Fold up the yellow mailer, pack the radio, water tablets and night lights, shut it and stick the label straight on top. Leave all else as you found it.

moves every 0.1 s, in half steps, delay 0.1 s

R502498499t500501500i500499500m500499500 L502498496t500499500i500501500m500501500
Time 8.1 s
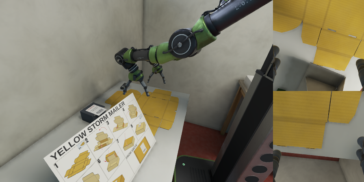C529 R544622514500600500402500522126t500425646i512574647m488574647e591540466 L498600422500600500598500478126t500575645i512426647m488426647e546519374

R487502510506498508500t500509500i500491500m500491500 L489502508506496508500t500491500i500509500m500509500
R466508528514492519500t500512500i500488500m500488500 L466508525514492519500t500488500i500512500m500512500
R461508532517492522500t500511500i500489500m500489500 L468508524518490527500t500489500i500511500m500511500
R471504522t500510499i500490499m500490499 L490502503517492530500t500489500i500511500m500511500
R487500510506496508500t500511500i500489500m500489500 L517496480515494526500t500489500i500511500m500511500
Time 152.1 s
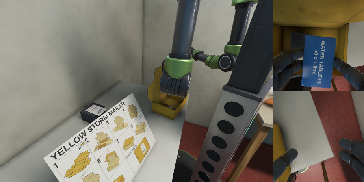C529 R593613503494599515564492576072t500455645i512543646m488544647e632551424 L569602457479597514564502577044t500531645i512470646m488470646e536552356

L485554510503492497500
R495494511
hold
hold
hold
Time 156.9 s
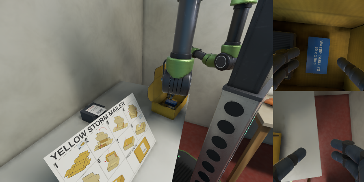C529 R587608510479595524540486591038t500472645i512527647m488528647e630552430 L567626459481597515560500580064t500541645i512460646m488459647e537552358

R476480504529458501500t500502500i500498500m500497500 L535366478488508497500
R478482505529458499500t500509498i500492498m500492498 L535366484487508495500
R478482505528458497500t500501500i500499500m500498500 L527362501491506494500
R480482505526458495500t500506499i500494499m500495499 L511360520496506493500
R480484505524456494500t500498501i500501501m500501501 L498360532500506494500
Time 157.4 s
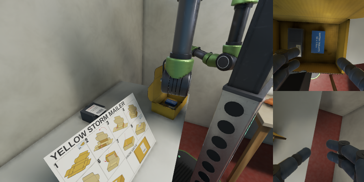C529 R581604512470589534512468594025t500479644i512521646m488521646e632552429 L572599457484598510563502577064t500541645i512460646m488460647e537552358

R480484505523456492500 L481364541505508495500
R480484505523456492500 L467368547508506500500
R482484506523456492500 L452372549510506503500
R482484504525456492500 L439378550509506506500
R482486504525458490500 L418396543505502512500
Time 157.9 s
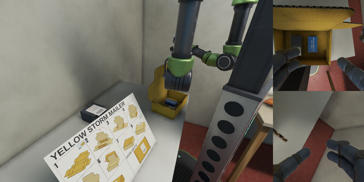C529 R577601513463585538481453586027t500477645i512522647m488522647e632552430 L568571466487598514567498574064t500541645i512460646m488460647e542553369

R483486502524458488500 L400420534499500518500
R483486502522458487500 L381454518492498521500
R484486504520456487500 L371486503486500523500
R484486504519456484500 L368520484484504523500
R484486504519456482500 L372542468484508523500
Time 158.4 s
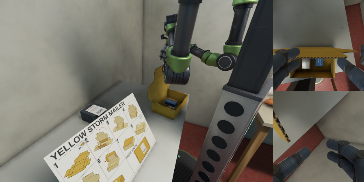C529 R574598514457581539454443568028t500477645i512522647m488522647e633552430 L547557472477596513567506574064t500541645i512460646m488460647e543552382

R482484504517456482500 L375558455482512522500
R482484504515456481500 L381564448482514520500
R484484504514456479500 L385568441480516520500
R484486504514456479500 L388568439481518518500
R484486504514456479500 L393574437479518517500
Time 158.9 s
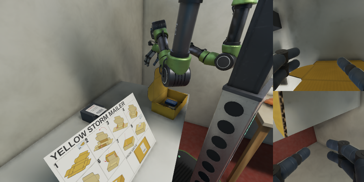C529 R570596515456583535429444542028t500477645i512522647m488522647e632553434 L522567464464593504571525566064t500541645i512460646m488460647e541553376

R484486504514456479500 L397576434478518515500
R482486504512458476500 L401580428476518512500
R482486504512458476500 L404578425475516510500
R482484506510458476500 L405578421473514509500
R482484506509458475500 L408574418471514507500
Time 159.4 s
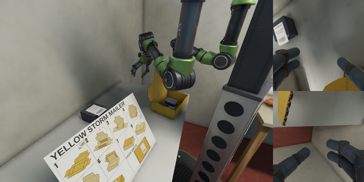C529 R567593517459586530412454513028t500477645i512522647m488522647e629553438 L500583451455589494575541552064t500541645i512460646m488460647e542553369

R482484506507458475500 L409572414471514507500
R480484507505458472500 L410570410472514505500
R480482507503458472500 L408566410470516504500
R478482507501458471500 L407560407468518502500
R478482507499458471500 L405556407469518498500
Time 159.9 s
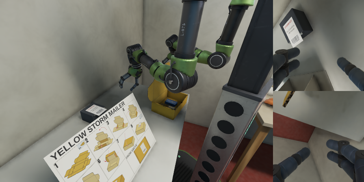C529 R563590518468592523406471483028t500477645i512522647m488522647e624553443 L481598433451585482578552534064t500541645i512460646m488460647e544553367

R475480508497458470500 L405554405470520494500
R475480508496460470500 L406552401471522490500
R473478507495460472500 L409548397474526489500
R473478509493460473500 L412546394477528484500
R471476509490458475500 L415544391480530480500
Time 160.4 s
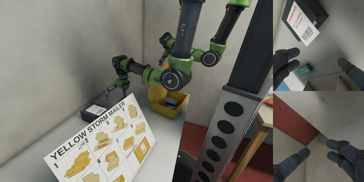C529 R558587520482597514411490456028t500477645i512522647m488522647e616552450 L461609413451583472584553511064t500541645i512460646m488460647e540553371

R470476511486458474500 L416542387483534477500
R470476511484460475500 L419538384486538474500
R468476512483458479500 L421532382491540473500
R470474511486456484500 L424524381493540471500
R473476509490454489500 L432516374497540470500
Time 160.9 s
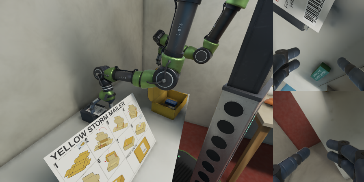C529 R552582522498600501426499433028t500477645i512522647m488522647e606549457 L445619391459588475591538484064t500541645i512460646m488460647e531552375

R475478508495452495500 L441510369499538471500
R477480508499450498500 L456506360504534470500
R478480507502450501500 L472506356504530470500
R480480507501450502500 L489504352504526468500
R480480507503450505500 L502502360506524469500
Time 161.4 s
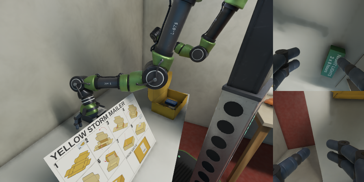C529 R546578523504600497453499412028t500477645i512522647m488522647e602547459 L434622364473595485590519461064t500541645i512460646m488460647e518550372

R480482507501450504500 L506500398504516476500
R481482508503450505500 L507498444
R481480509501450504500
R481482509501450504500 L502496494
R479480509501450504500
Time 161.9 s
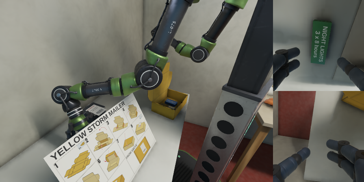C529 R541574525502600499487499401028t500477645i512522647m488522647e603548459 L435623346487599490587507452064t500541645i512460646m488460647e511548367

R481482508501452504500
R486486505501466502500
R493492502501480502500
hold
hold
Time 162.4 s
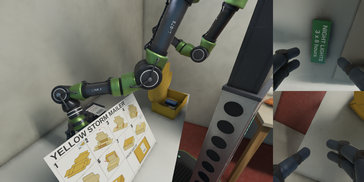C529 R537571526500600500515500401028t500477645i512522647m488522647e603548459 L434623346487599490587507452064t500541645i512460646m488460647e511547367

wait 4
R504498499 L504498501
hold
hold
hold
L501530498
L497564495
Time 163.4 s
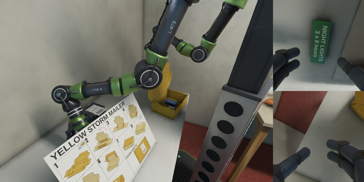C529 R537571526500600500516500401028t500477645i512522647m488522647e603548459 L435623346487599490587507452064t500541645i512460646m488460647e511548367

L497586495
L499586498
L501570498
L502550499
L504528499
